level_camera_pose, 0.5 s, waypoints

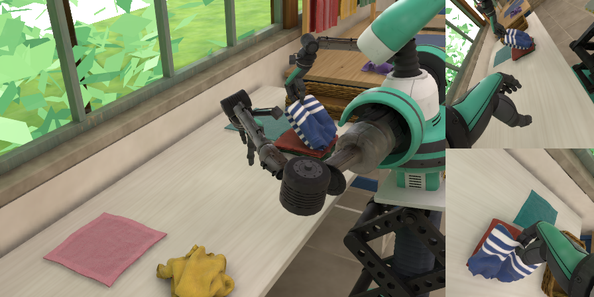R 243 696 1726, 29 93 -23, -72 37 59, 0, tips 15 45 121, 22 60 126, 4 58 125, -13 53 122, -28 55 110. L 49 661 1269, 0 100 0, -31 0 -95, 69, tips 15 -5 125, 21 -89 125, 4 -89 126, -12 -90 122, -27 -92 108. Base. Camera 880, -3 45 89, 100 7 0
R561674682529593477428537559000t500500500i500500500m500500500r500500500l500500500 L512665567500600500469500405069t500500500i500500500m500500500r500500500l500500500 B500500500

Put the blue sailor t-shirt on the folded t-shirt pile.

R550694688524596485419528551000t503520490i498483493m500493497 L512665567500600500469500405070l500501500
